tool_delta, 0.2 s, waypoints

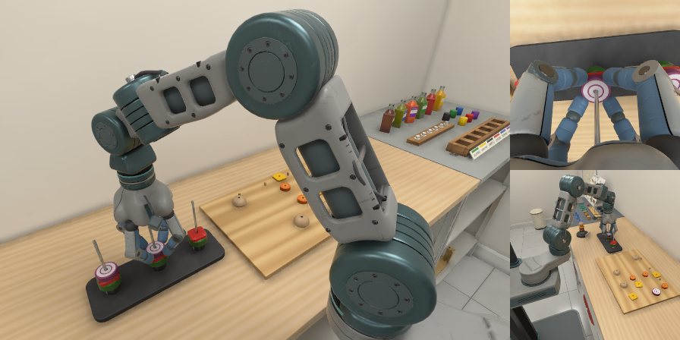R -207 440 427, 0 100 0, -97 0 24, 36, tips 0 -26 157, 27 0 157, 0 29 157, -26 0 157. Base. Camera 516, 0 52 86, 100 1 0

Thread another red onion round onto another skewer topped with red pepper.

R500500500500500500508t500495500i505500500m500505500r495500500 B500500500
